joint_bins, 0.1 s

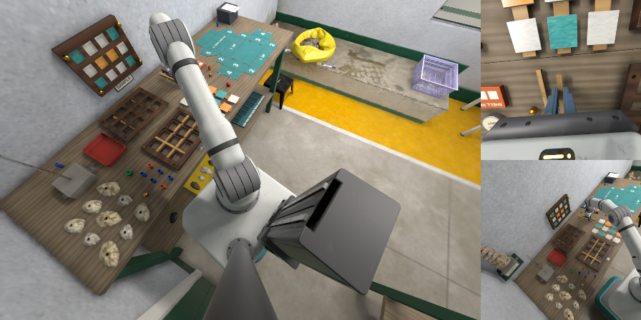R joints 23 59 58 0 63 -33, 716 -273 859, 0 0 -100, -17 99 0, 9. Torso joints 477. Base. Camera -38 103 1486, 26 -32 -91, -77 -63 0

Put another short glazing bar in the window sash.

127 116 146 129 122 129 0 128 128 128 128
